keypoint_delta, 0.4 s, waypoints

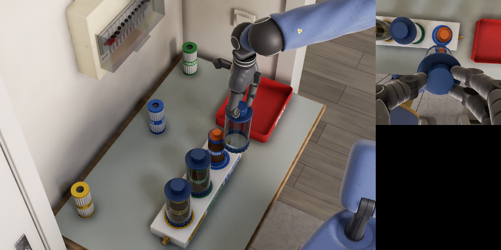R 131 1246 1092, -1 100 2, 47 -1 88, 32, tips 0 -27 176, 15 28 177, -15 27 177. Camera 2472, -1 77 63, 100 1 0

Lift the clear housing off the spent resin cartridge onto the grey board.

R541583467503500513498501481t500529487i500476491m500477492
